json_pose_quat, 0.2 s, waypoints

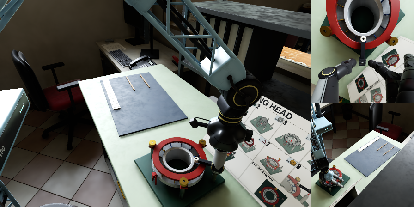R 781 -186 131, 4 2 -100, 64 77 4, 33, tips 0 -29 176, 30 117 163, 0 27 178, -30 119 162. Base. Camera 476 -516 632, 23 79 -57, 96 -28 0
{"arm": {"position": [0.781, -0.186, 0.131], "rotation": [0.014, 0.340, 0.940, 0.017], "gripper": 0.033, "thumb": [0.000, -0.029, 0.176], "index": [0.030, 0.117, 0.163], "middle": [0.000, 0.027, 0.178], "ring": [-0.030, 0.119, 0.162]}, "base": [0.000, 0.000, 0.000]}

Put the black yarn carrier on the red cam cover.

{"arm": {"position": [0.781, -0.186, 0.168], "index": [0.030, 0.124, 0.157], "ring": [-0.030, 0.124, 0.157]}}
